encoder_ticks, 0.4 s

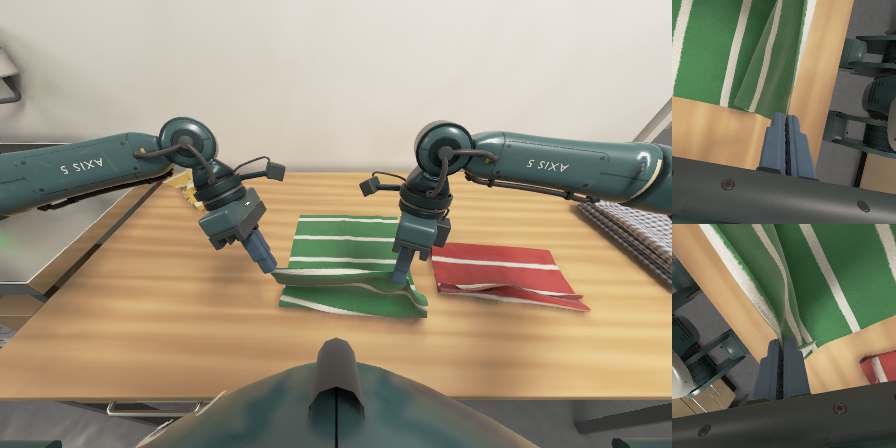R joints 94 41 -89 116 -71 89 6, 343 -107 950, -24 12 -96, 90 -34 -27, 3. L joints 92 50 -88 114 -62 80 -24, 355 116 962, -29 -38 -88, -95 -1 31, 2. Torso joints 348. Base. Head 0 43. Camera 112 0 1281, 73 0 -68, 0 -100 0
3115,2512,1034,3367,1243,3058,2118,3,3095,2620,1042,3342,1344,2957,1772,2,348,0,0,2048,2049,2538

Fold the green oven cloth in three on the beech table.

3093,2532,1045,3472,1226,3039,2059,2,3079,2684,1042,3489,1318,2914,1844,0,348,0,0,2048,2049,2538
